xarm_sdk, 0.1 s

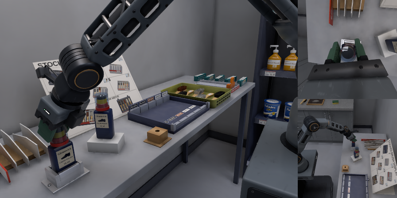R 580 301 137, 58 11 -81, 19 -98 0, 40. Base. Camera 127 526 346, 57 -76 -30, -81 -59 -4
arm.set_servo_cartesian([580.2, 301.0, 137.1, 179.8, -36.4, 11.3])
arm.set_gripper_position(359)
base.move(0.0, 0.0, 0.0)

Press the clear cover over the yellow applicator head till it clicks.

arm.set_servo_cartesian([579.6, 300.2, 129.0, 179.8, -36.2, 11.3])
arm.set_gripper_position(262)
base.move(0.2, 0.0, 0.0)
